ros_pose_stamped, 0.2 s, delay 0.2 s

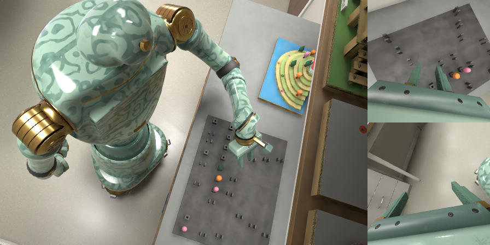R -215 -260 529, -81 25 -53, 53 71 -47, 110. L 512 177 943, 46 -12 -88, -22 -98 2, 34. Base. Camera 425 -224 1945, -16 32 -93, 73 68 11
right_pose: {position: {x: -0.2150, y: -0.2598, z: 0.5294}, orientation: {x: -0.376, y: -0.790, z: 0.068, w: 0.479}}
right_gripper: {position: 0.1100}
left_pose: {position: {x: 0.5121, y: 0.1774, z: 0.9429}, orientation: {x: 0.964, y: -0.105, z: 0.242, w: 0.035}}
left_gripper: {position: 0.0344}
base: {forward: 0.0000, left: 0.0000, turn_left: 0.000}

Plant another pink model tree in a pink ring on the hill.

left_pose: {position: {x: 0.4968, y: 0.0739, z: 0.9363}, orientation: {x: 0.924, y: -0.289, z: 0.237, w: 0.081}}
base: {forward: 0.0001, left: -0.0001, turn_left: 0.000}
